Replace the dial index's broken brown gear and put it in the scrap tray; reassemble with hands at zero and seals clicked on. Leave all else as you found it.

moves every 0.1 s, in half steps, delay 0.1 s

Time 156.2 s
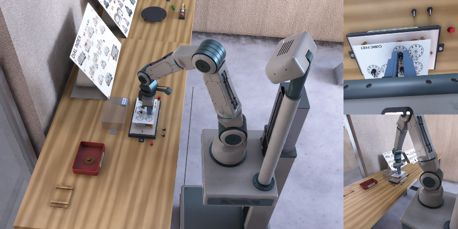C548 R481849569500600500490500401009e536733532

hold
R500510500
R500520500
R502516499
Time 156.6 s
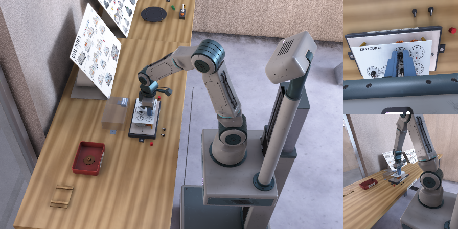C548 R481850569500600500489500401009e535733532

hold
R502504499
R502496499
R502494499
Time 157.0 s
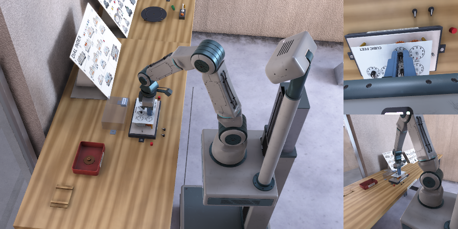C548 R481850569500600500489500401009e536733532

hold
hold
R502494499500500500514
hold
R500496500
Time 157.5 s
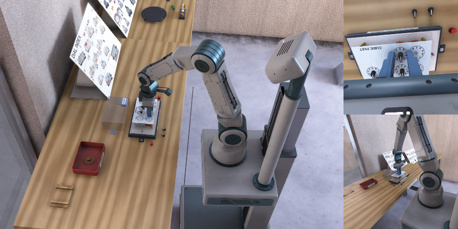C548 R482849569499600500490500401023e536733532

hold
R500486500
R504462498
R520462487
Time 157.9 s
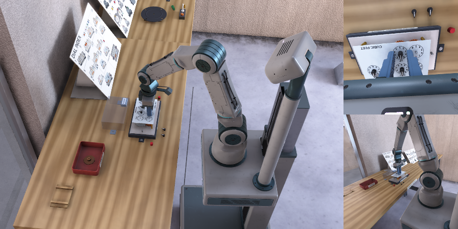C548 R482846569500600500489500401023e539732531

R544490469
R561526457
R564554458
R554566466
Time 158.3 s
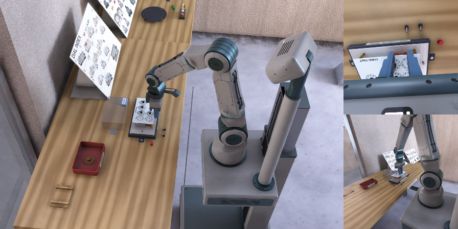C548 R493849562499600500489500401023e547730530

R537564475
R520546487
R509522495
hold
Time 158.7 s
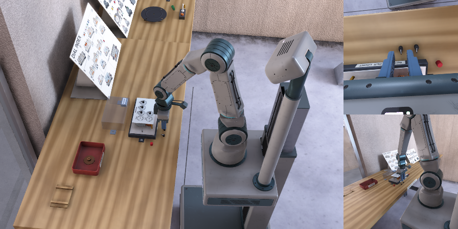C548 R498859558500600500489500401023e544731530

hold
hold
R498516501
R500532500
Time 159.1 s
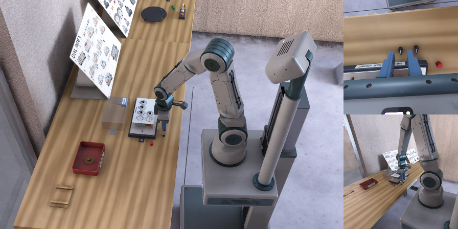C548 R498860558499600500489500401023e542731530

R500536500
R500528500
R500516500
hold
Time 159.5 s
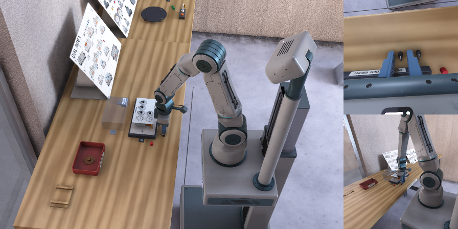C548 R498866558500600500490500401023e536733532

hold
hold
R500500500500500500477
hold
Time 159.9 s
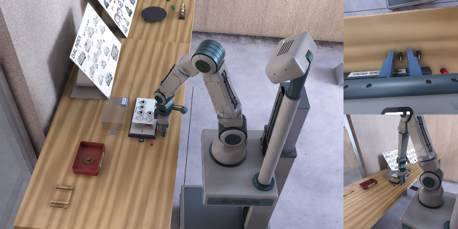C548 R498866558500600500489500401021e536733532

hold
hold
R500486500
R498462501
